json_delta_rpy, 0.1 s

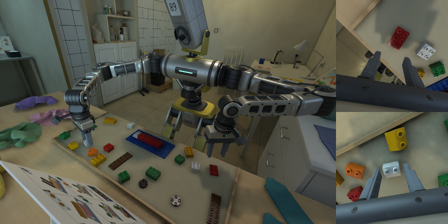R 519 -265 32, 0 0 -100, -20 -98 0, 45. L 316 255 70, 0 0 -100, 60 -80 0, 45. Base. Camera 802 303 493, -76 -43 -49, -51 86 5

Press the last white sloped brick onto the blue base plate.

{"right": {"position": {"x": -0.2, "y": 0.0, "z": -0.5}}}
